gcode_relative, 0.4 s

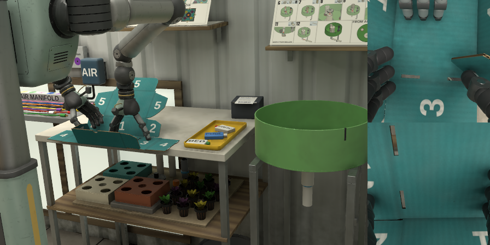R 466 -59 838, 0 0 -100, -10 100 0, 126, tips 0 -75 146, 23 74 147, 0 74 147, -23 74 146. L 444 110 867, 1 -53 -85, -100 -3 0, 78, tips 0 48 145, 23 -48 146, 0 -48 146, -23 -48 146. Base. Camera -975 -1035 1371, 85 44 -28, 44 -89 -6

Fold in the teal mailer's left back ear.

T1 G91 G1 X-0.2 Y0.4 Z0.1
T2 G91 G1 X-1.8 Y72.7 Z-1.4 A-13.0 B-0.3 C0.0 S79.6
